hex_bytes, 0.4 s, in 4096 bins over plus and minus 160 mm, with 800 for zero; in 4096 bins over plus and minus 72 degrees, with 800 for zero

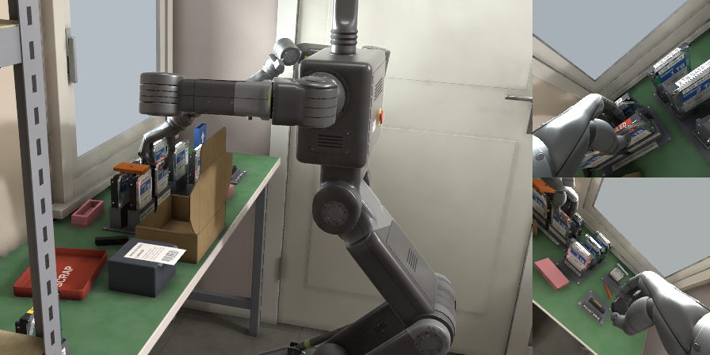R -27 460 1940, 0 100 0, -100 0 6, 26, tips 15 28 124, 21 68 125, 5 69 125, -13 64 122, -27 66 110. L -270 554 1651, 0 100 0, 97 0 -23, 21, tips 15 -31 125, 21 -67 125, 4 -67 125, -13 -66 121, -28 -64 109. Base. Camera 1452, 2 33 94, 100 -5 0

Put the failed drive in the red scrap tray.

800800800800800800E398008008008008008008008008008008008008008008007F67F878F800800800F948516076AE7F692977E80A8BF7BE80B84B7ED800800800800800800
